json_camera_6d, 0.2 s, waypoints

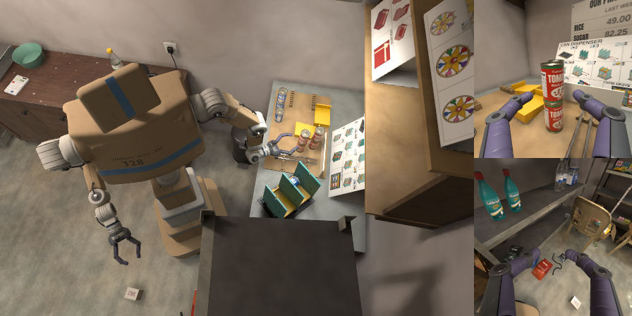R -463 443 1254, 42 90 14, -86 44 -27, 40, tips 0 -29 146, 0 28 147. L 304 -89 1537, 94 -32 15, 35 84 -42, 65, tips 0 41 146, 0 -41 146. Base. Camera 2306, -1 -44 -90
{"right": {"position": [-0.463, 0.443, 1.254], "rotation": [0.300, 0.006, -0.954, -0.857, 0.440, -0.267], "gripper": 0.040, "thumb": [0.000, -0.029, 0.146], "index": [0.000, 0.028, 0.147]}, "left": {"position": [0.304, -0.089, 1.537], "rotation": [-0.011, -0.441, -0.897, 0.353, 0.838, -0.416], "gripper": 0.065, "thumb": [0.000, 0.041, 0.146], "index": [0.000, -0.041, 0.146]}, "base": [0.000, 0.000, 0.000]}

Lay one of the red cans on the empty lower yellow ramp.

{"right": {"position": [-0.464, 0.443, 1.254], "rotation": [0.300, 0.005, -0.954, -0.857, 0.440, -0.267], "gripper": 0.040, "thumb": [0.000, -0.028, 0.146], "index": [0.000, 0.028, 0.146]}, "left": {"position": [0.314, -0.093, 1.538], "rotation": [-0.010, -0.442, -0.897, 0.353, 0.838, -0.416], "gripper": 0.065, "thumb": [0.000, 0.041, 0.146], "index": [0.000, -0.040, 0.146]}, "base": [0.000, 0.000, 0.000]}
